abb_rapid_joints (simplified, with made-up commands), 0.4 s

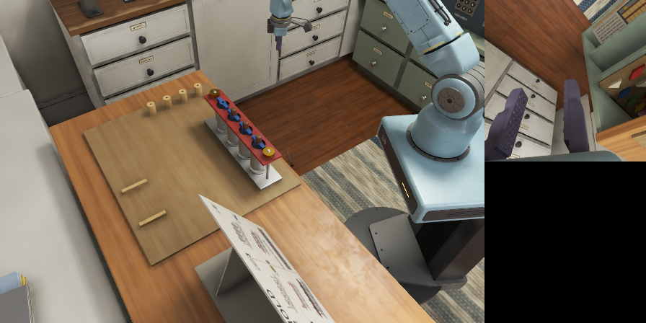R joints 55 50 7 84 -23 52 -54, 440 -469 936, 2 -4 -100, 6 100 -4, 40. Torso joints 580. Camera 640 693 1703, -4 -64 -76, -100 7 -2
MoveAbsJ [55.1,49.9,7.2,84.0,-22.5,51.5,-54.2], v10, fine, tool0;
g_MoveTo 39.7;
Set_torso [580.1];

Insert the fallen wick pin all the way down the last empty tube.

MoveAbsJ [59.5,58.0,1.9,80.6,-12.6,42.7,-36.9], v300, fine, tool0;
